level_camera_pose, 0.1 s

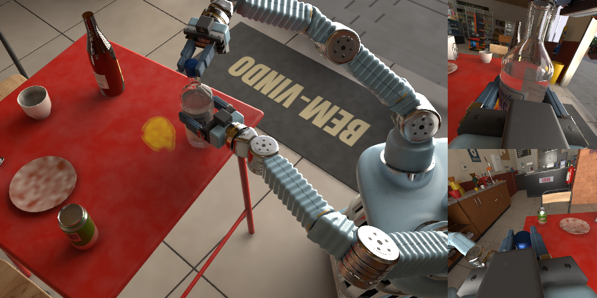R -112 733 782, -38 18 -91, -92 -1 39, 34. L -113 882 792, -71 0 70, 70 0 71, 81. Camera 1000, -4 80 60, 100 5 0
R472683446462518409408499539034 L472720448429500570570500571081

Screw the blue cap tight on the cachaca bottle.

R472683446454517413411500546024 L472720448429500570570500571071
